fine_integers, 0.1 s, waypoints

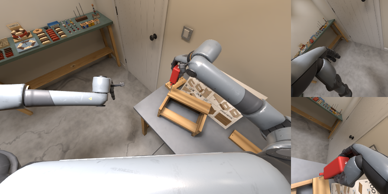R 556 -197 335, 1 0 -100, 96 27 1, 36, tips 11 20 122, 26 72 125, 6 72 124, -14 43 57. L 544 196 201, 0 1 -100, -95 -30 0, 96, tips 17 11 122, 29 -104 124, 6 -104 125, -18 -104 121. Base. Head -2 58. Camera 121 -4 782, 53 -2 -85, -4 -100 0
55589,-19689,33516,19018,24965,114,3555,1110,1959,12242,2579,7174,12453,560,7154,12434,-1355,4279,5669,54409,19625,20097,-25287,18539,95,9600,1685,1061,12230,2884,-10374,12385,560,-10433,12477,-1776,-10439,12085,0,0,0,-426,10077

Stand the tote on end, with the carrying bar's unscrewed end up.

55608,-19621,34055,19115,24976,95,2027,1910,6259,10642,2387,4854,11726,560,5213,11664,-1331,4181,5669,54392,19757,20186,-25270,18624,129,9600,1682,1108,12239,2884,-10385,12370,560,-10436,12443,-1792,-10467,12082,-2,-1,-4,-456,10021
